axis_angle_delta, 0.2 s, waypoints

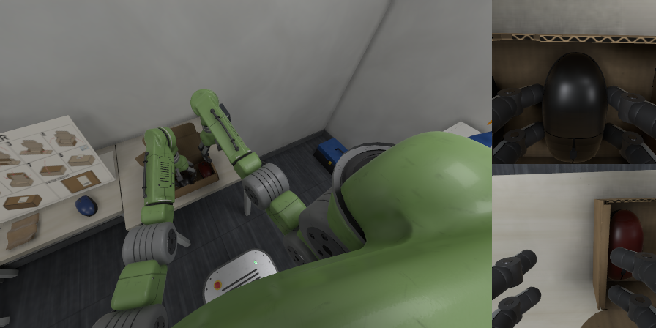R 547 -129 893, 0 0 -100, 1 100 0, 61, tips 18 -38 146, 18 39 146, -18 38 146, -18 -38 146. L 552 41 807, 0 0 -100, 2 100 0, 48, tips 18 32 146, 18 -31 146, -18 -32 146, -18 32 146. Base. Camera 97 -33 1473, 49 -26 -83, -46 -89 0

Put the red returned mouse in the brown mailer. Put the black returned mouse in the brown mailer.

right position: 0.0 -0.1 0.0; gripper: 6.1; thumb: 0.0 -0.1 0.0; index: 0.0 0.0 0.0; middle: 0.0 0.1 0.0; ring: 0.0 -0.1 0.0
left position: 0.0 0.8 -0.2; rotation: 0.93 0.20 0.30 0.1; gripper: 3.2; thumb: 0.0 -1.4 -0.3; index: 0.0 2.3 -0.6; middle: 0.0 2.2 -0.6; ring: 0.0 -2.3 -0.6
base: 0.0 0.0 0.0
